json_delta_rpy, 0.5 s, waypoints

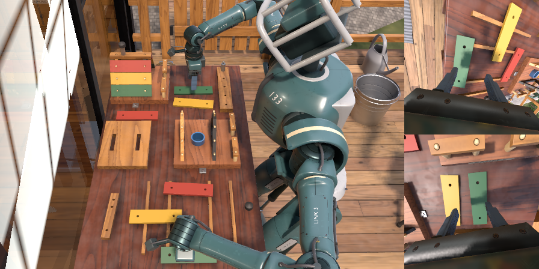R 346 -405 66, 3 3 -100, 15 -99 -2, 62. L 357 317 86, -1 -40 -92, -1 -92 40, 62. Base. Camera 337 874 1098, -2 -69 -72, -100 1 2

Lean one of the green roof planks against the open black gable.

{"right": {"position": {"x": -1.9, "y": -18.4, "z": -30.6}, "rotation": {"roll": -1.9, "pitch": 1.3, "yaw": -7.4}}, "left": {"position": {"x": 0.1, "y": 0.0, "z": -0.1}}}
